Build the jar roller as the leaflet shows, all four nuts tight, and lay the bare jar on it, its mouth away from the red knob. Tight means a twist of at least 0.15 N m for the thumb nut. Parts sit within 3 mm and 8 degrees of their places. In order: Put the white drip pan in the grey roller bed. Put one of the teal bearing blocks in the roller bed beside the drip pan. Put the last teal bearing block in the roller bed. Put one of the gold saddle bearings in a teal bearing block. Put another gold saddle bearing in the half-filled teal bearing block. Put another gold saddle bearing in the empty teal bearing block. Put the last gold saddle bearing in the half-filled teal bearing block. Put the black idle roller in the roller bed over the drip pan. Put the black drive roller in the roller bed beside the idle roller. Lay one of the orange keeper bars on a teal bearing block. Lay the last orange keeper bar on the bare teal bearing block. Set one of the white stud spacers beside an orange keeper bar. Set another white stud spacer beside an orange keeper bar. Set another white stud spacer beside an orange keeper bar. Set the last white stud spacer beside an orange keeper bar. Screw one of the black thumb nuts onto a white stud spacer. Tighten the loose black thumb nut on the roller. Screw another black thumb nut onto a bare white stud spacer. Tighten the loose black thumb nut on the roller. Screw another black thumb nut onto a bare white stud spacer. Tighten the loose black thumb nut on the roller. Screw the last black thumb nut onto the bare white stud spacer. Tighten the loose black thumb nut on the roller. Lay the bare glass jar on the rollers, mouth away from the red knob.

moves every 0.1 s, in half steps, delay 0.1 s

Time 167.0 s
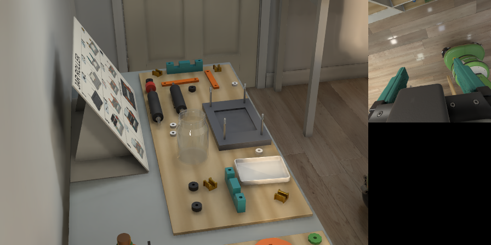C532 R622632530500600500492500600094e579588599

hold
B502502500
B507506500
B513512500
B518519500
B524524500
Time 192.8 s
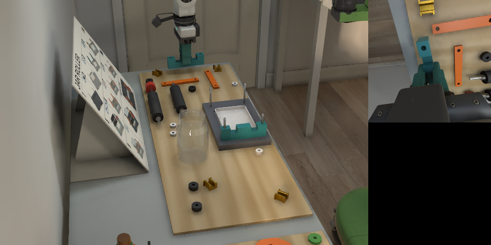C532 R499687636500600500530500405017e576622666

R526482451500430500500
R526482449500428500500
R524482449500428500500
R524482449500430500500
R526482451500430498500
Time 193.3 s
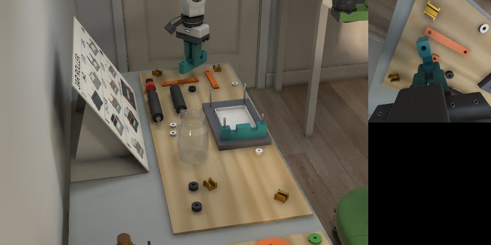C532 R506682623499600500581501441017e576619667

R526482451498428498500
R524482449498428500500
R524482449500428500500
R524482449500430500500e487496494
R526482449500430500500e487498494
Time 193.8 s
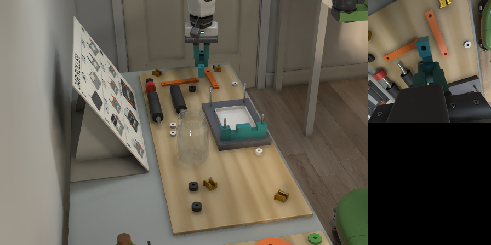C532 R512678610500600500600500503017e574615666

R526484451500428500500
R524482451500428498500
R524484449500430498500
R526482449500430500500
R526482449498428500500
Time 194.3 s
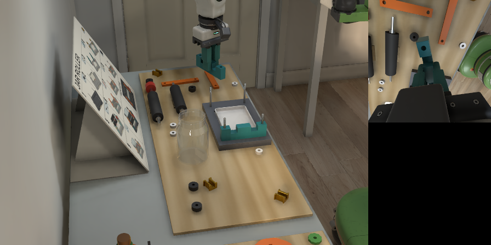C532 R519674597500600500578500562017e569614663

R526482451498428500500
R524482451500430500500
R526482451500430500500
R526484449500430498500
R524484453500432498500
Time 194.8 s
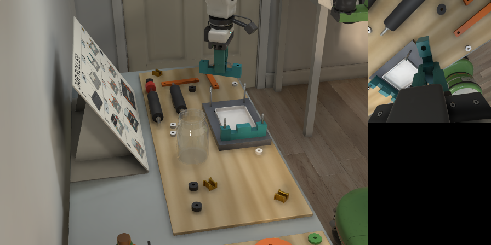C532 R525669584500600500525500597017e562612659

R521488457500436500500
R515500468500454500500
R509512481500476500500
R505512493500490500500
hold
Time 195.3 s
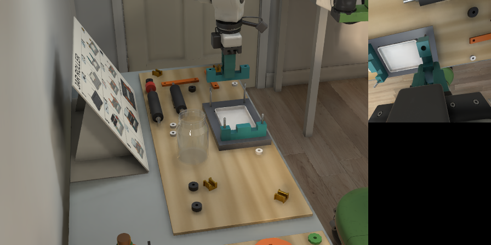C532 R529669576500600500484500599017e556611654

hold
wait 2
R500510500
R500520500
R500520500
R500518500
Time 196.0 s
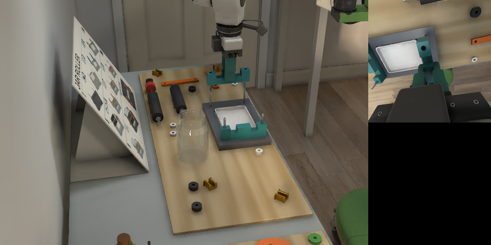C532 R529672576500600500483500599017e555613654

R500522500
R500528500
R502536498
R500544500
R500546500e500538498
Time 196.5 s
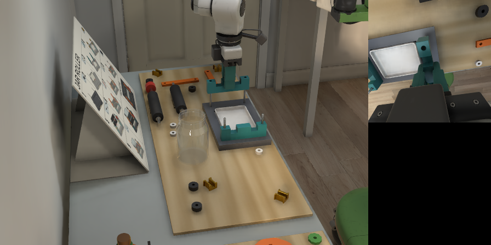C532 R529679576500600500483500599017e555617654

R500544500e500536498
R502536500
R500526502
R500512500
R500504500
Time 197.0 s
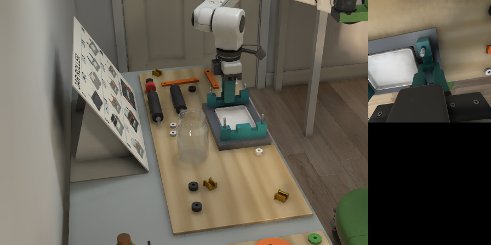C532 R529689576500600500483500599017e555624654

hold
hold
R500500500500500500510
R500500500500500500505
hold
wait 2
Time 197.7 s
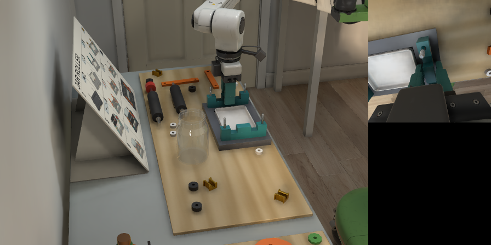C532 R529690576500600500483500599027e555625654

hold
hold
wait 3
R500476500
R501450496
R497432479500494500500
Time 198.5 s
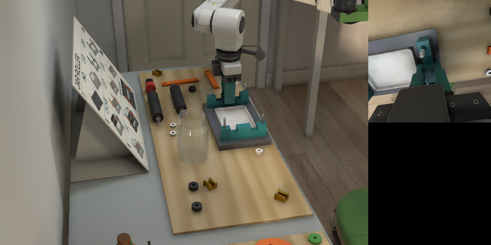C532 R529688576500600500483500599022e555624654

R491430456500488500503
R485442427500486500500
R483458404500486500504
R480466394500486500500
R480468392500486500505
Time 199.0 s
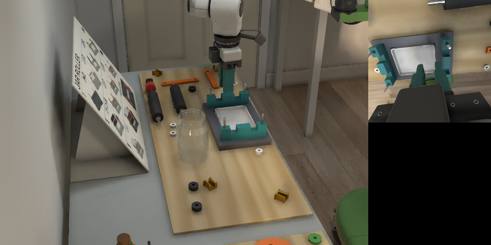C532 R526673562500600500474500597023e543614642

R480468392500486500500
R480466392498486500500
R480466394498486500500
R482468394500486500503
R480468394500486502500
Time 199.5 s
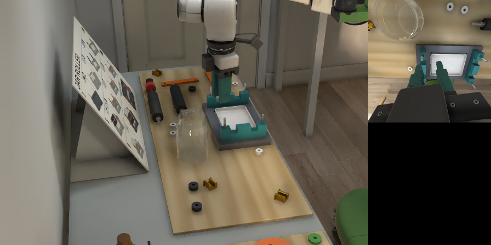C532 R521664534501600500462500593028e528609616

R480466394500486502500
R480466394498486502500
R480470394498486500504
R480482396500484500500
R481502400500484502500
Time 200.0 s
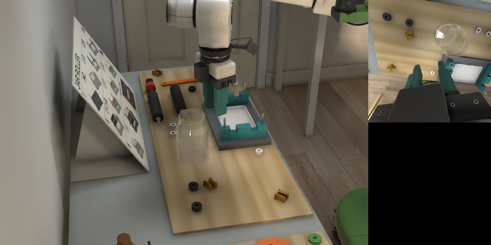C532 R516656506501600500451500587035e522604588

R487536425
R491568456
R495586481
R497592493
R500592500
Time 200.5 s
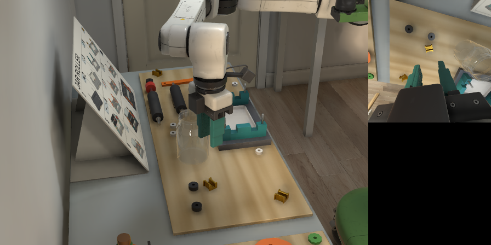C532 R513667489500600500445500583035e521610571

R500588502
R500570502
R500550500
R502528500
hold
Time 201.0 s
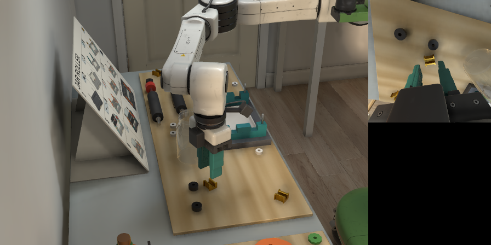C532 R513687489500600500445500583035e521621570

hold
hold
R500516500
R500534502
R502544502
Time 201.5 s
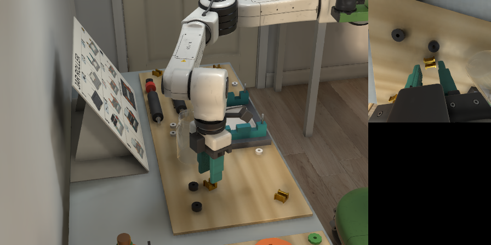C532 R513690489500600500445500583035e521622570

R502536500
R502522500
R500508500500498500500
Re502510502
R500498500500500500481
